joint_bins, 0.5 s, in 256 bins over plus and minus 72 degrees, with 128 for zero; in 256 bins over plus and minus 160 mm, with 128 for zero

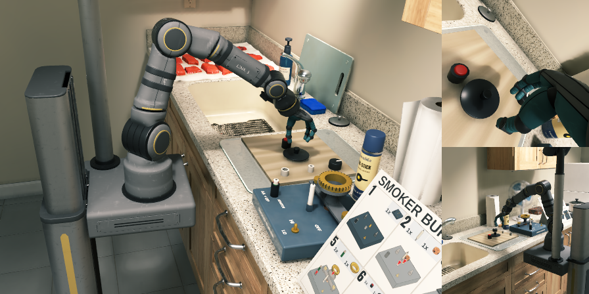R joints -44 13 -40 113 21 21 -17, 519 68 1010, 0 -1 -100, 99 12 0, 44, tips 13 11 104, 20 68 105, 5 67 105. Torso joints 565. Base. Camera 7 -1032 1611, 21 86 -47, 97 -22 4

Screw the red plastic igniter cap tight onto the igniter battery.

101 148 117 117 117 130 170 140 128 128 128 128 128 128 128 128 128 128 128 128 128
